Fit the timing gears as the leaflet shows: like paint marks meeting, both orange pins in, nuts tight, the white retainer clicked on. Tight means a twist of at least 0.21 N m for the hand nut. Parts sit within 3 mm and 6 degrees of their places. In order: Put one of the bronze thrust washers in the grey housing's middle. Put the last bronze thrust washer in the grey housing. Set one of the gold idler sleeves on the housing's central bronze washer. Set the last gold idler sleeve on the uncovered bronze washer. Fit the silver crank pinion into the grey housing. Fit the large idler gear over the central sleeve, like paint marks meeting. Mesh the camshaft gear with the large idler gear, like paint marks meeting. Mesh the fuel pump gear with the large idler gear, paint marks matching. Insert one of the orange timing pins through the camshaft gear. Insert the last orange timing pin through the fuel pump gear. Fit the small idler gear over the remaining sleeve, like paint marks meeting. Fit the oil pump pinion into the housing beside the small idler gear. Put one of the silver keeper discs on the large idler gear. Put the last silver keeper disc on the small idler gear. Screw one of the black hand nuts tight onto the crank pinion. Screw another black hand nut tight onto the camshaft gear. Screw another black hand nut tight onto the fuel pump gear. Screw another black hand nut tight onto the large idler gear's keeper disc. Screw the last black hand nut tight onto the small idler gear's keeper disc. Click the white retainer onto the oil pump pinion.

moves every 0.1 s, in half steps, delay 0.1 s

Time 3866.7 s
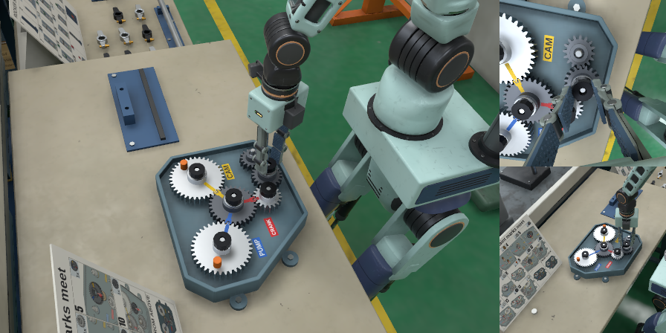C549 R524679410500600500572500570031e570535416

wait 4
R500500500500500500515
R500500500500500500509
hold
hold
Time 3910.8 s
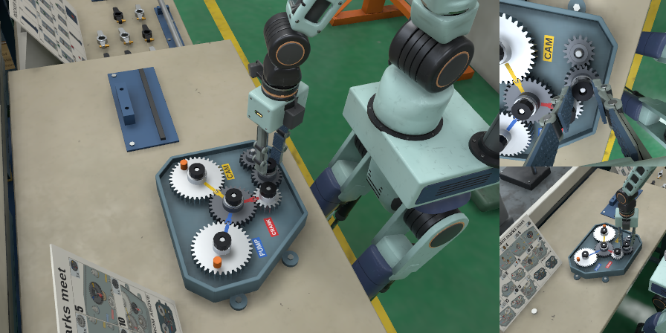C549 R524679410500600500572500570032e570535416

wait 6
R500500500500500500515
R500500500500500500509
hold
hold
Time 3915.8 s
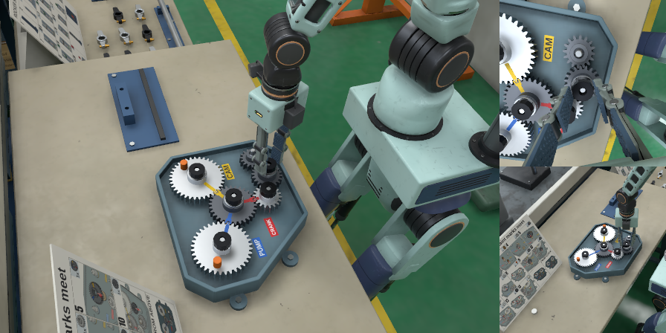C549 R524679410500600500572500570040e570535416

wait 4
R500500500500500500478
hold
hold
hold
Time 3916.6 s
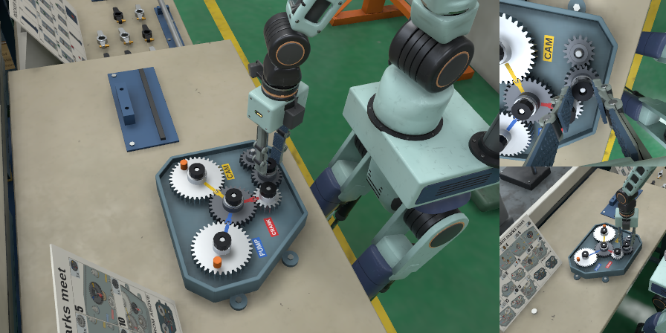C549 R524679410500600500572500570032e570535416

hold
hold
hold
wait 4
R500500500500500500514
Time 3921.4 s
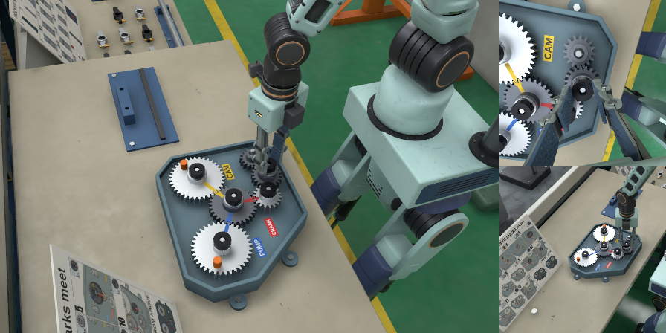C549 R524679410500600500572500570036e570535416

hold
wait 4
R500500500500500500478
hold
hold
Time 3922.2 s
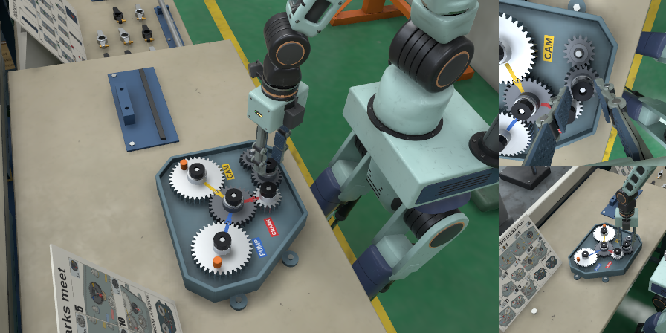C549 R524679410500600500572500570036e570535416

hold
hold
hold
hold
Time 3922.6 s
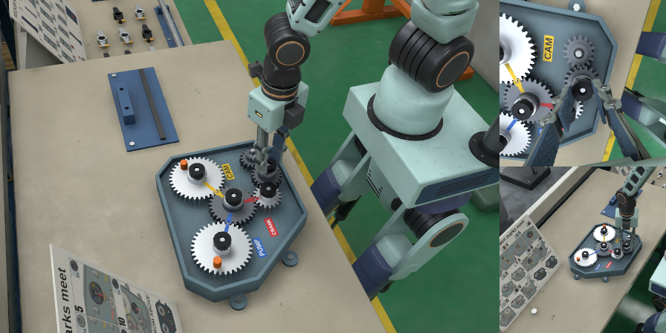C549 R524679410500600500572500570031e570535416

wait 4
R500500500500500500515
R500500500500500500509
hold
hold
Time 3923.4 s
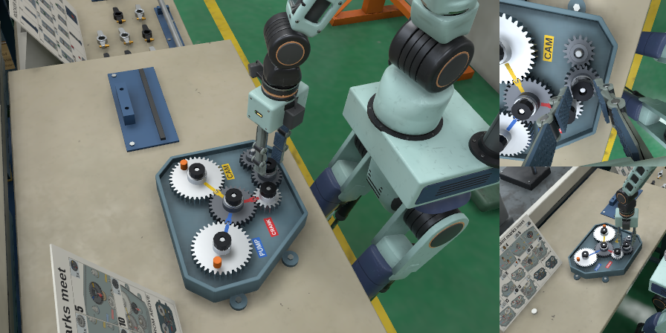C549 R524679410500600500572500570044e570535416

hold
hold
hold
hold
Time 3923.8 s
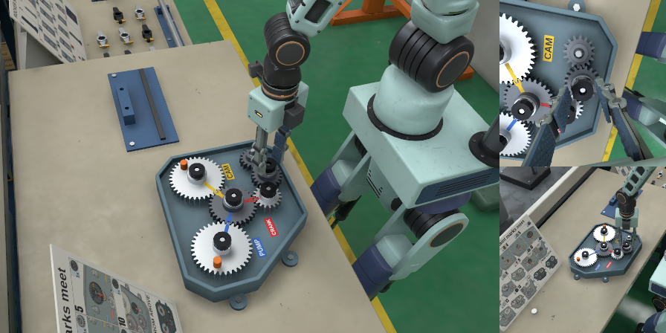C549 R524679410500600500572500570041e570535416

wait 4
R500500500500500500478
hold
hold
hold
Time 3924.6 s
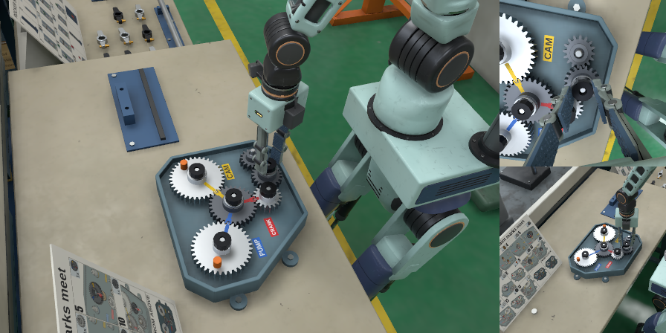C549 R524679410500600500572500570032e570535416

hold
hold
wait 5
R500500500500500500515
R500500500500500500509
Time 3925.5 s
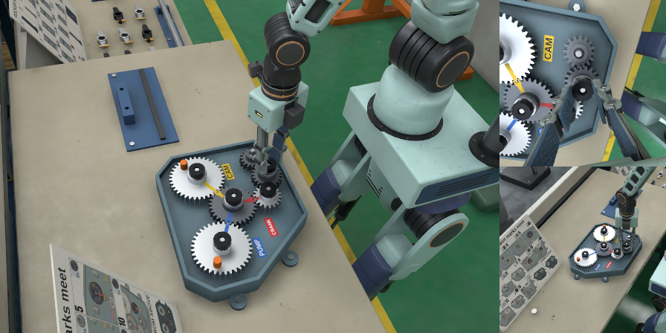C549 R524679410500600500572500570031e570535416

hold
hold
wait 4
R500500500500500500478
hold
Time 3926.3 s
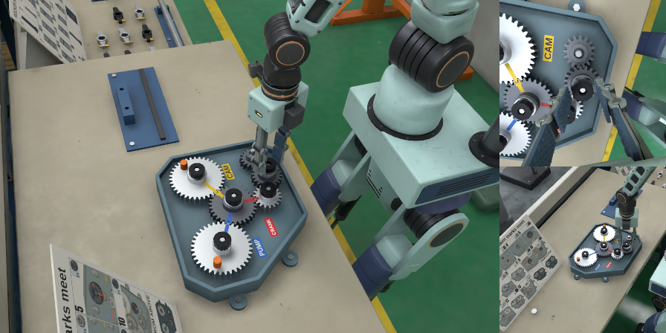C549 R524679410500600500572500570040e570535416

hold
hold
hold
hold
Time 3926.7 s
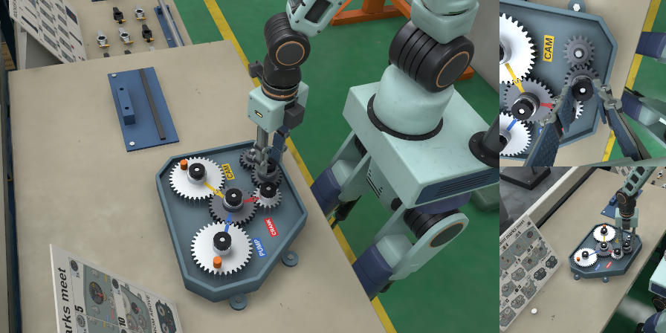C549 R524679410500600500572500570032e570535416

hold
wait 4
R500500500500500500515
R500500500500500500509
hold
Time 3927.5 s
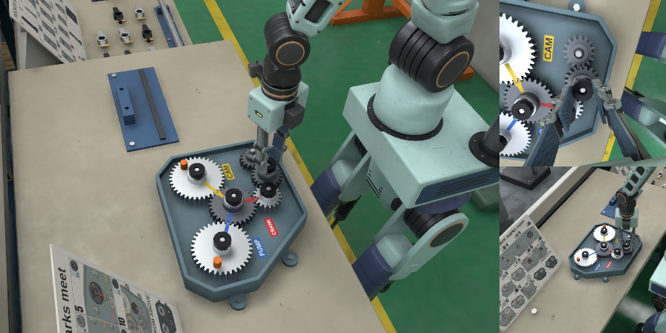C549 R524679410500600500572500570032e570535416

hold
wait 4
R500500500500500500478
hold
hold
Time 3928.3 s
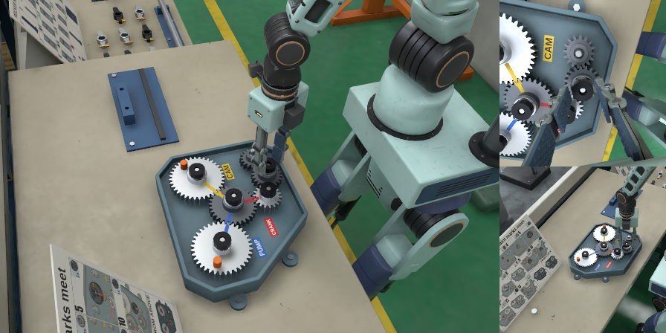C549 R524679410500600500572500570040e570535416

hold
hold
hold
hold
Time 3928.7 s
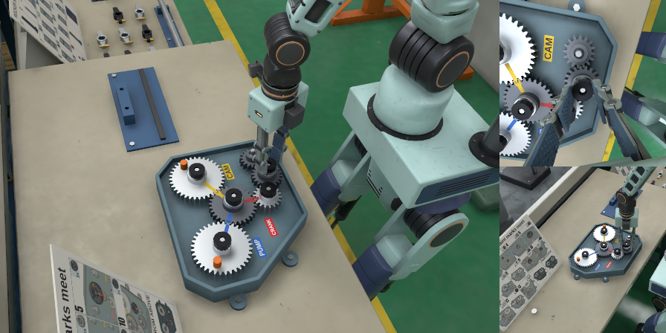C549 R524679410500600500572500570031e570535416

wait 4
R500500500500500500514
R500500500500500500509
hold
hold
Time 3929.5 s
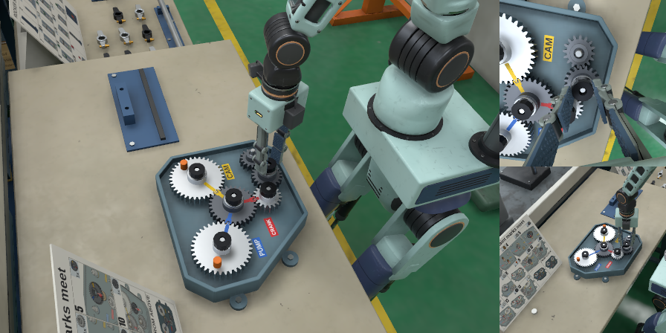C549 R524679410500600500572500570037e570535416

hold
hold
hold
R500500500500500500505
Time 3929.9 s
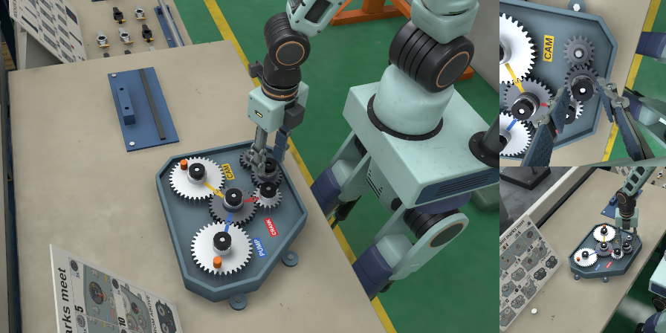C549 R524679410500600500572500570044e570535416

R500500500500500500478
hold
hold
hold
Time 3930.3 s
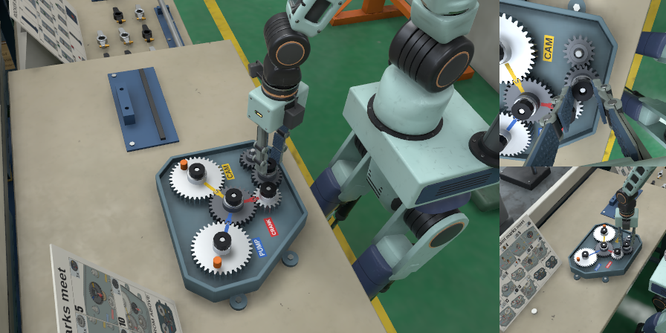C549 R524679410500600500572500570032e570535416

hold
hold
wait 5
R500500500500500500515
R500500500500500500509
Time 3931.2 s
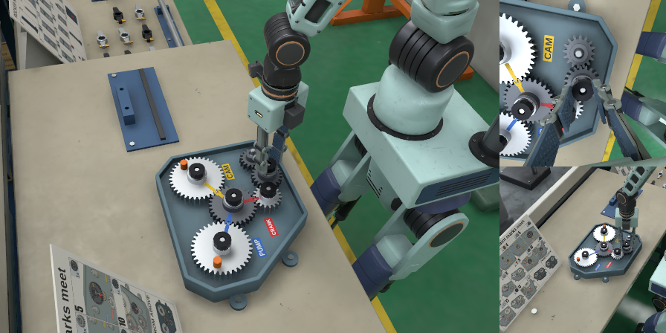C549 R524679410500600500572500570031e570535416

hold
hold
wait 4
R500500500500500500478
hold
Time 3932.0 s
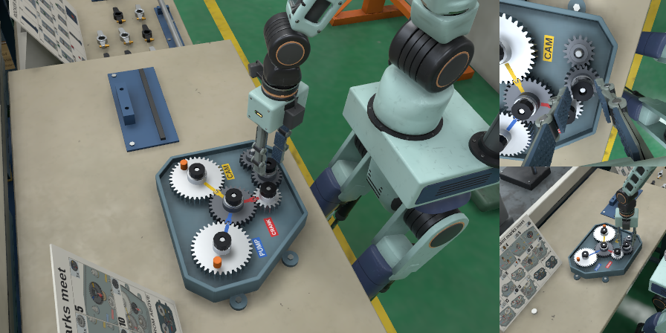C549 R524679410500600500572500570040e570535416

hold
hold
hold
hold
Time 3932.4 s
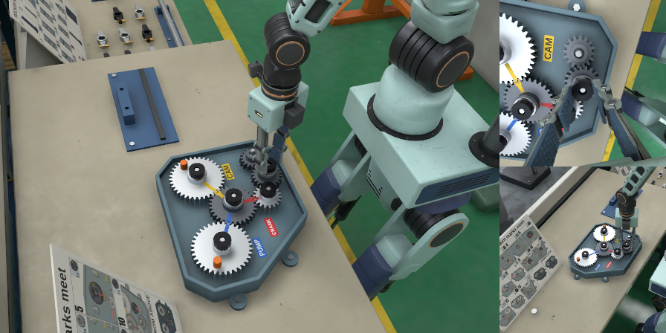C549 R524679410500600500572500570032e570535416

hold
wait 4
R500500500500500500514
R500500500500500500509
hold
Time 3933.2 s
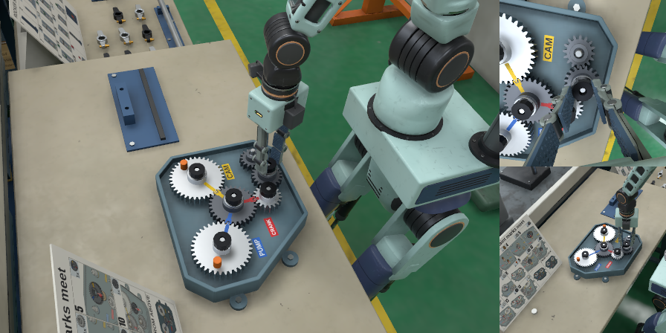C549 R524679410500600500572500570035e570535416

hold
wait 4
R500500500500500500478
hold
hold
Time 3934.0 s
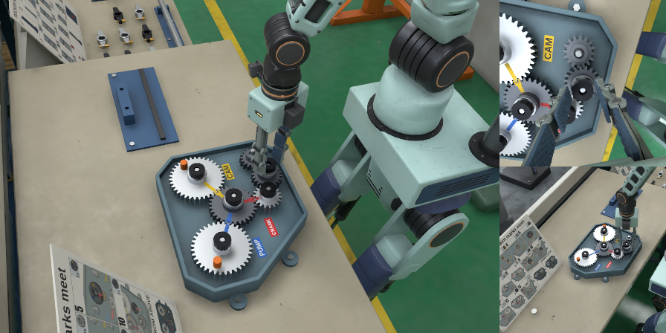C549 R524679410500600500572500570038e570535416

hold
hold
hold
hold
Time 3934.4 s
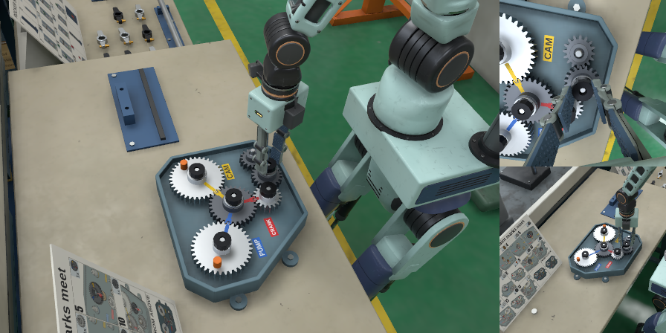C549 R524679410500600500572500570031e570535416

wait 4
R500500500500500500514
R500500500500500500509
hold
hold
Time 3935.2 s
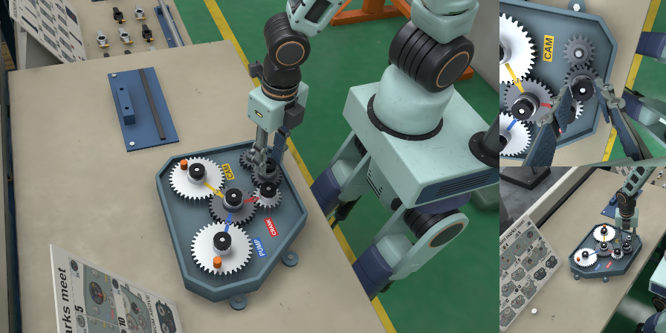C549 R524679410500600500572500570041e570535416

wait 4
R500500500500500500478
hold
hold
hold
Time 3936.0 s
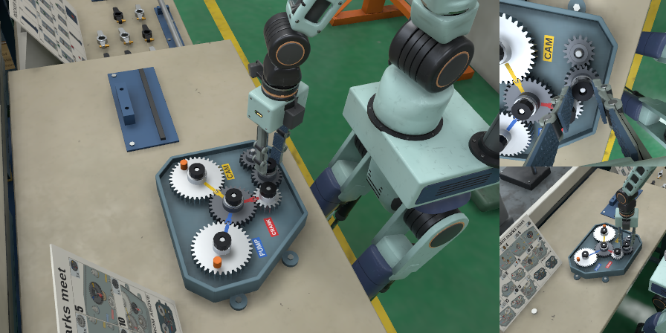C549 R524679410500600500572500570032e570535416

hold
hold
hold
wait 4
R500500500500500500514
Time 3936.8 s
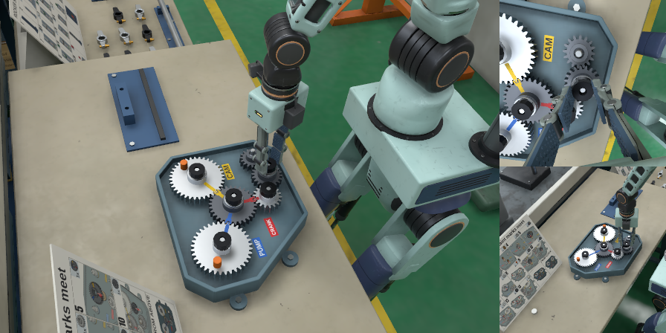C549 R524679410500600500572500570031e570535416

R500500500500500500509
hold
hold
hold
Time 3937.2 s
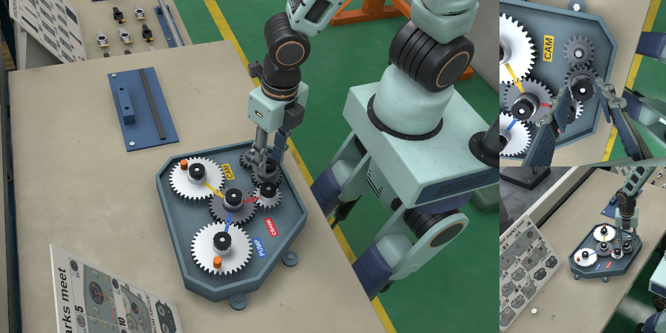C549 R524679410500600500572500570041e570535416

hold
hold
hold
R500500500500500500478
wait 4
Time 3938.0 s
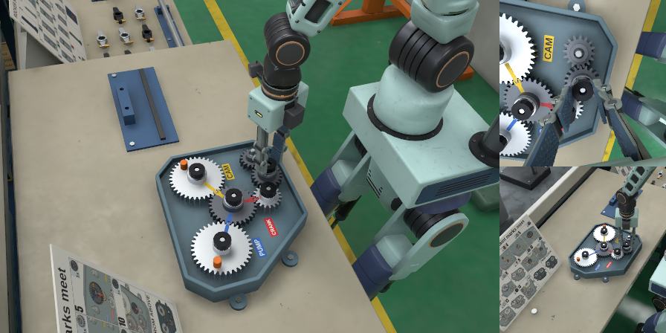C549 R524679410500600500572500570032e570535416

hold
hold
hold
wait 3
R500500500500500500515
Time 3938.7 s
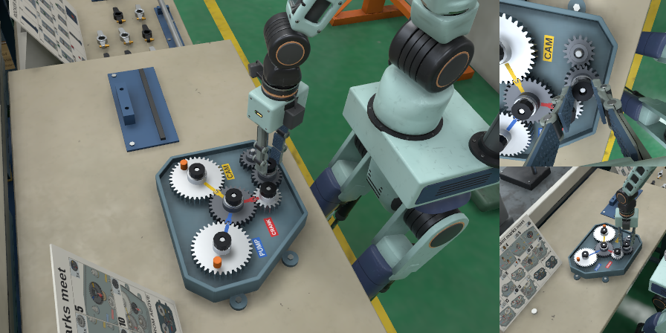C549 R524679410500600500572500570031e570535416

R500500500500500500509
hold
hold
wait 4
R500500500500500500478
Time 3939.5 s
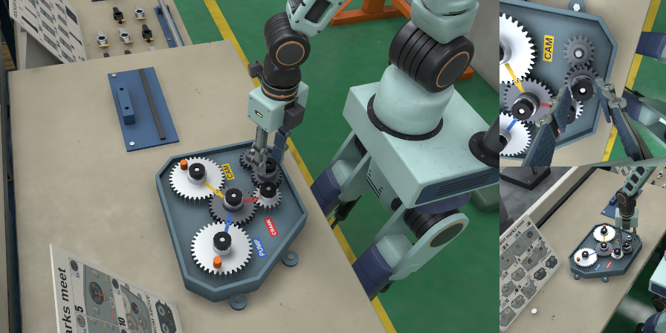C549 R524679410500600500572500570040e570535416

hold
hold
hold
hold
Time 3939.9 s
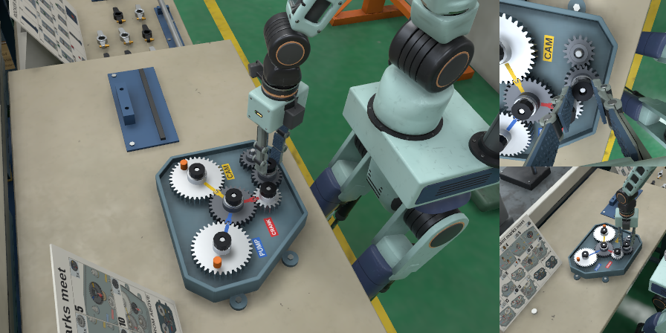C549 R524679410500600500572500570032e570535416

hold
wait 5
R500500500500500500514
R500500500500500500509
hold
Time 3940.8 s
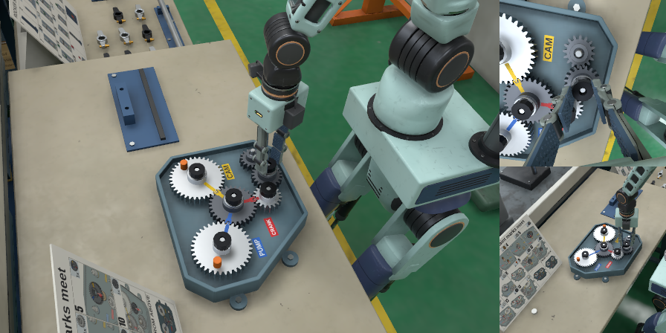C549 R524679410500600500572500570033e570535416

hold
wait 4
R500500500500500500478
hold
hold
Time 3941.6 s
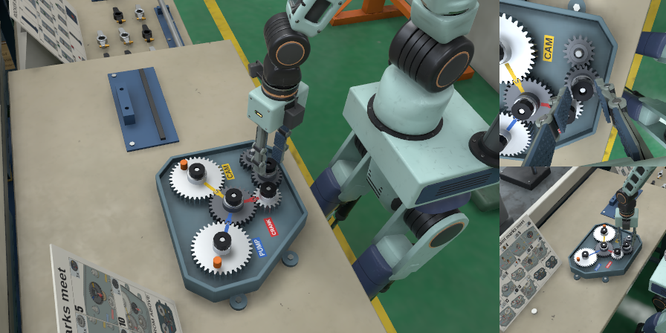C549 R524679410500600500572500570037e570535416

hold
hold
hold
hold
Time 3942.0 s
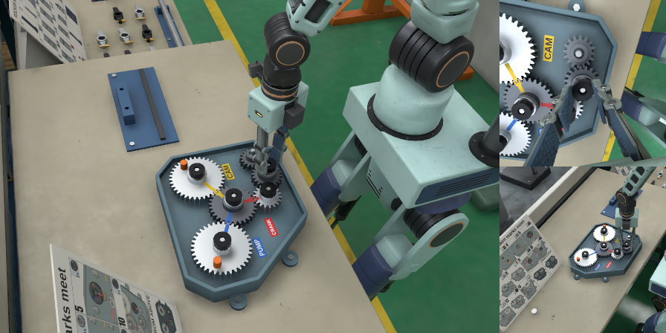C549 R524679410500600500572500570031e570535416

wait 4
R500500500500500500514
R500500500500500500509
hold
hold
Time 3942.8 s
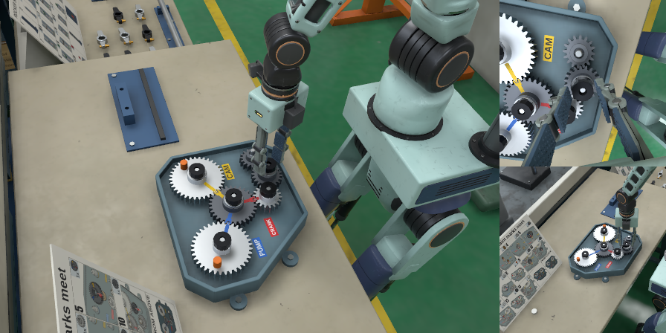C549 R524679410500600500572500570040e570535416

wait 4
R500500500500500500478
hold
hold
hold
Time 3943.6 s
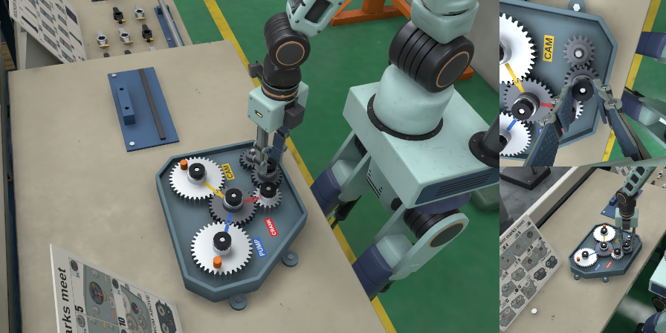C549 R524679410500600500572500570032e570535416

hold
hold
hold
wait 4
R500500500500500500515
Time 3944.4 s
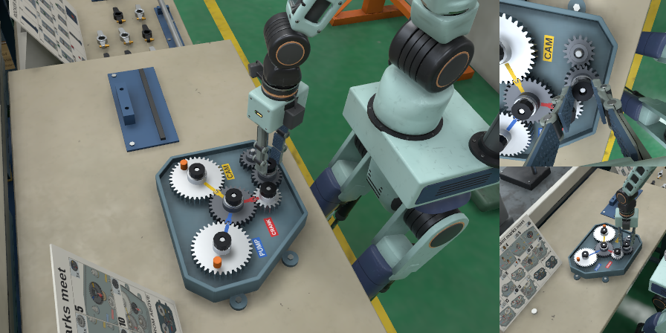C549 R524679410500600500572500570031e570535416

R500500500500500500509
hold
hold
hold
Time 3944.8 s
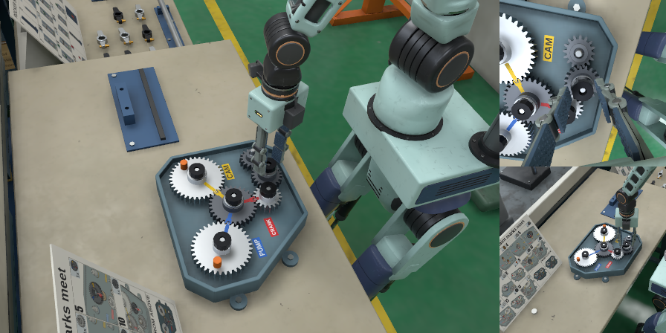C549 R524679410500600500572500570040e570535416

hold
hold
hold
R500500500500500500478
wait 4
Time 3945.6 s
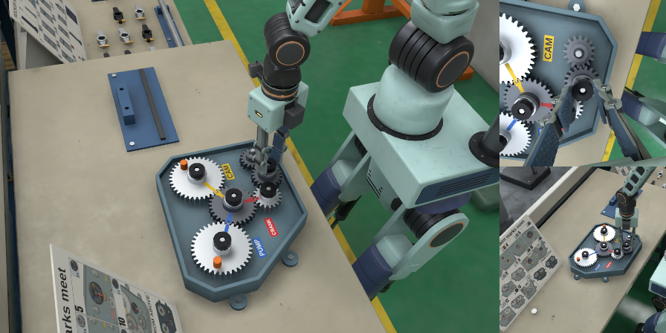C549 R524679410500600500572500570032e570535416

hold
hold
hold
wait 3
R500500500500500500514
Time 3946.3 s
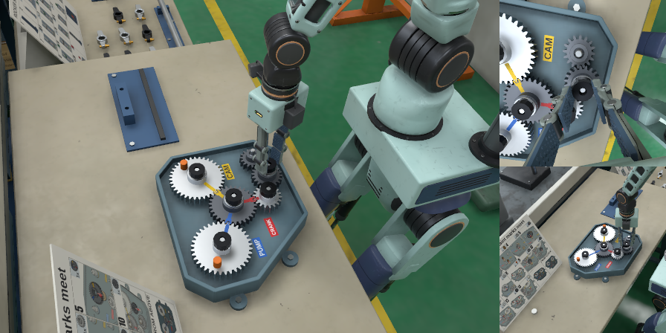C549 R524679410500600500572500570031e570535416

R500500500500500500509
hold
hold
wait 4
R500500500500500500478
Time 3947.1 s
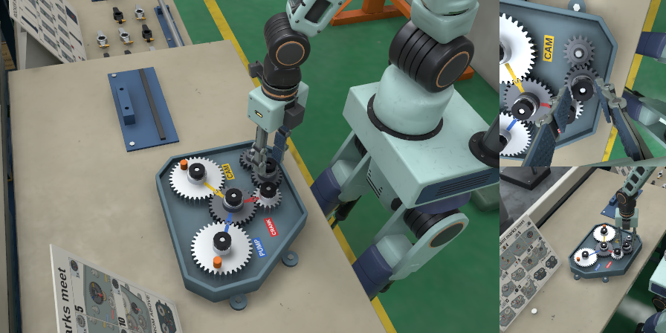C549 R524679410500600500572500570040e570535416

hold
hold
hold
hold
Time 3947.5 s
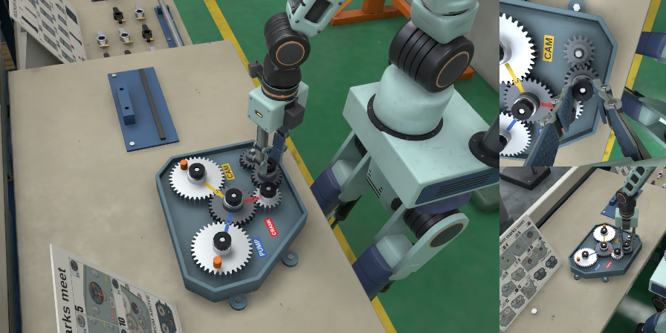C549 R524679410500600500572500570032e570535416

hold
hold
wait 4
R500500500500500500514
R500500500500500500509
